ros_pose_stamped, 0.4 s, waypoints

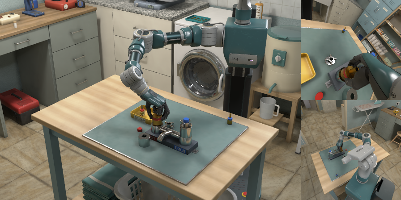R 532 -316 110, 0 0 -100, -12 99 0, 34, tips 14 23 124, 24 72 125, 6 71 125, -10 40 60, -21 40 54. Base. Camera 2014 59 1001, -85 -23 -47, -26 97 -1
pose: {position: {x: 0.5319, y: -0.3165, z: 0.1105}, orientation: {x: 0.060, y: -0.998, z: -0.001, w: 0.001}}
gripper: {position: 0.0337}
thumb: {thumb_x: 0.0135, thumb_y: 0.0226, thumb_z: 0.1240}
index: {index_x: 0.0244, index_y: 0.0715, index_z: 0.1251}
middle: {middle_x: 0.0063, middle_y: 0.0710, middle_z: 0.1252}
ring: {ring_x: -0.0100, ring_y: 0.0399, ring_z: 0.0598}
little: {little_x: -0.0213, little_y: 0.0401, little_z: 0.0542}
base: {forward: 0.0000, left: 0.0000, turn_left: 0.000}

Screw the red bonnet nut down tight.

pose: {position: {x: 0.5313, y: -0.3167, z: 0.1107}, orientation: {x: -0.360, y: -0.933, z: -0.003, w: 0.001}}
gripper: {position: 0.0187}
thumb: {thumb_x: 0.0185, thumb_y: 0.0436, thumb_z: 0.1190}
index: {index_x: 0.0228, index_y: 0.0598, index_z: 0.1225}
middle: {middle_x: 0.0054, middle_y: 0.0594, middle_z: 0.1211}
ring: {ring_x: -0.0100, ring_y: 0.0409, ring_z: 0.0577}
little: {little_x: -0.0214, little_y: 0.0411, little_z: 0.0517}
base: {forward: -0.0001, left: 0.0001, turn_left: 0.000}
